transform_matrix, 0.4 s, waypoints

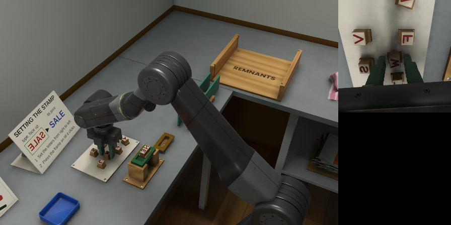R 657 159 32, 0 0 -100, -88 -47 0, 31. Base. Camera -192 577 995, 59 -49 -64, -63 -77 1
matrix: 0.467 -0.884 0.001 0.657 -0.884 -0.467 -0.001 0.159 0.001 -0.001 -1.000 0.032; gripper: 0.031
base: 0.000 0.000 0.000

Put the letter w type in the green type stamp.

matrix: 0.472 -0.882 0.000 0.657 -0.882 -0.472 -0.002 0.160 0.002 0.001 -1.000 0.032; gripper: 0.000
